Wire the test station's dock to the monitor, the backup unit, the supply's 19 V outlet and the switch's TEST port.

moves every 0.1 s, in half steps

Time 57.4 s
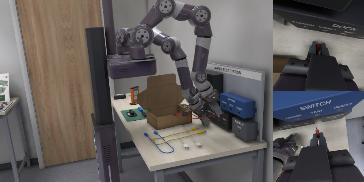C513 R598602545545588512524500403010e572482538 L594630584545588512525500403020e545515590

L498500501499500498518
hold
L499500498500500500500
hold
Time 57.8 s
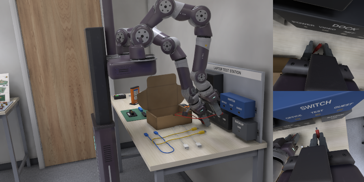C513 R598602545545588512524500403010e572482538 L594630584545588512525500403038e545515590

hold
hold
hold
hold
R500498503
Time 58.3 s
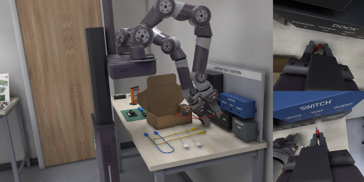C513 R598602545545588512524500403010e572482538 L594630584546588512525500403038e545515590

hold
hold
hold
L498478501
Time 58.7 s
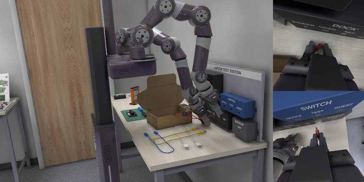C513 R598602546545588512524500403010e572482539 L594630584545588512525500403038e545515590

L498456501
R500496493 L498442501
R501496484 L497440502
R504496475 L497446502
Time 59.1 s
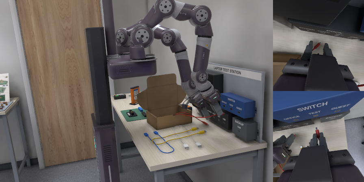C513 R598602543545588512524500403010e572482537 L594619583546588512525500403038e546504590

R506498468 L497458502
R506498465 L497476502
R508498467
R507498470
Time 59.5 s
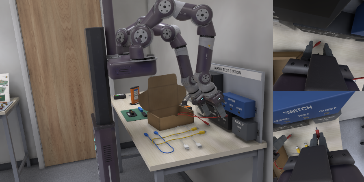C513 R600602536545588512524501403010e572482530 L594614583545588512525500403038e546499590

R505498474
R503498478
R502498483
hold
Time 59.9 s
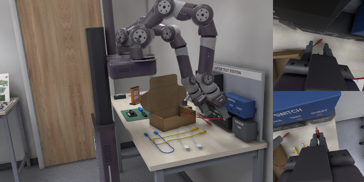C513 R602602531545588512524500403010e572482525 L594615584545588512525500403038e546499590

hold
hold
hold
hold
R497498500
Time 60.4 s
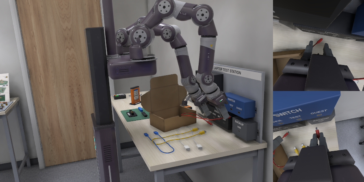C513 R602602531545588512524500403010e572482525 L594615584545588512525500403038e546499590

hold
hold
hold
L492478503500498500500
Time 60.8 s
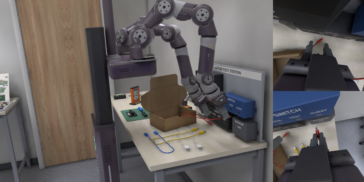C513 R602602531545588512524500403010e572482525 L594615584545588512525500403038e546499590

L488460504500492500500
L483458510500480500500
L480466520500466500500
L479478526502456499500
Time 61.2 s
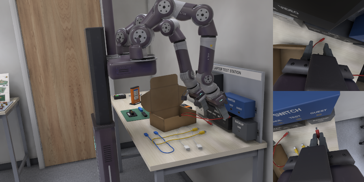C513 R602602531545588512524500403010e572482525 L590606586543588520542500409038e545491589

L482486529502450499500
L480494530500446500500
L478496531500446500500
L478498531502446499500
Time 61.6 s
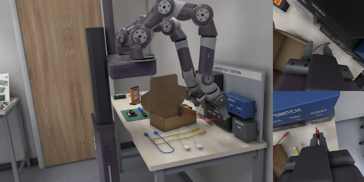C513 R602602531545588512524500403010e572482525 L586605592532588534574500432038e546490587

L476498531502444499500
L477496530500444500500
L479496528500446500500
L478498527500446500500
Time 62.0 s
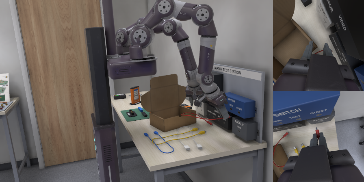C513 R602602531545588512524500403010e572482525 L582605598516588544595499467038e548491588

L478498527500446500500
L478496527501446502500
L476498525503448500500
L478498524502448499500
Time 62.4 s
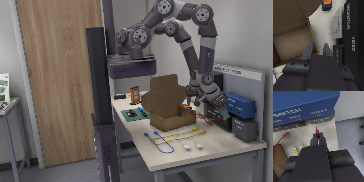C513 R602602531545588512524500403010e572482525 L578605603499588547600500502038e550493591

L480496523500452500500
L480496520500456500500
L483498518500462500500
L485498514500468500500
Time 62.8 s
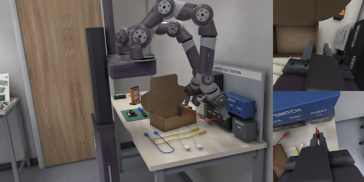C513 R602602531545588512524500403010e572482525 L574605608483588543593500537038e553493596

L487498512500472500500
L490498510500478500500
L493498508500484500500
hold
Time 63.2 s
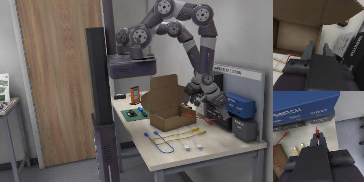C513 R602602531545588512524500403010e572482525 L573605609476588540586500551038e554493599

L497498502
hold
hold
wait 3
R496484505 L498512501
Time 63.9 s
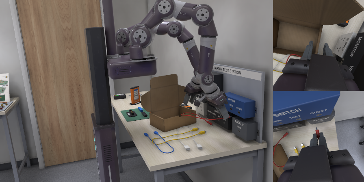C513 R602602531545588512524500403010e572482525 L573605609476588540586500551038e555493599

R493470508 L498526501
R491460512 L497534502
R491454514 L497536502
R489446518 L497536502
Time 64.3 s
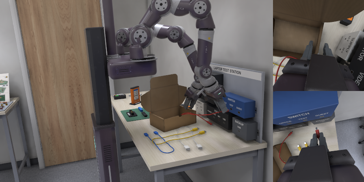C513 R600593533545588511524500403010e570475527 L572613610476588541586500551038e555500599

R486440521 L498532501
R484440525 L497524500
R485446526 L497516500
R485452526 L498508501
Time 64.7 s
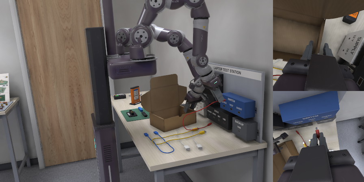C513 R598583538546588511524500403010e564463532 L572617609476588541586500551038e555506599

R486458525
R488464521
R490470520
R490478517
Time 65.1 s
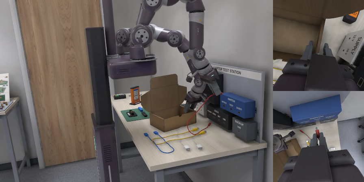C513 R595575542546588511524500403010e560455536 L573618609476588540586500551038e555507599

R492482513
hold
R495496504
hold
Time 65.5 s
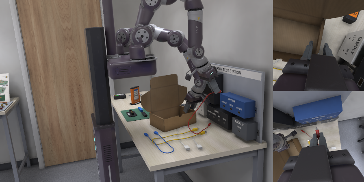C513 R594573544545588512524500403010e559453537 L573618609476588540586500551038e555507599

hold
L497498502500500500497
hold
L497498502500500500497
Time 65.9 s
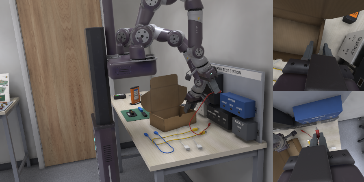C513 R594573544545588512524500403010e559453537 L572618610476588541586500551032e555506599

hold
L497498500500500500497
hold
L498500501499500498497
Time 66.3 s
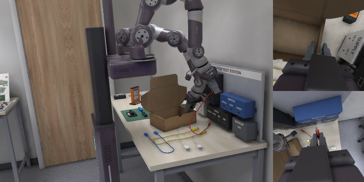C513 R594573544545588512524500403010e559453537 L572618609476588541586500550026e555506599

hold
L498498501500500500497
hold
L498498501500500500497
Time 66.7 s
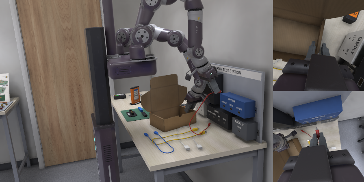C513 R594573544545588512524500403010e559453537 L573618609476588540586500550023e555506599

hold
L497498502500500500497
hold
L498498501500500500497
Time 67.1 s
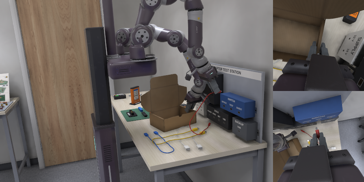C513 R594573544545588512524500403010e559453537 L572618609476588540586500551014e555506599

hold
L497500500500500500497
hold
L497500502499500498497
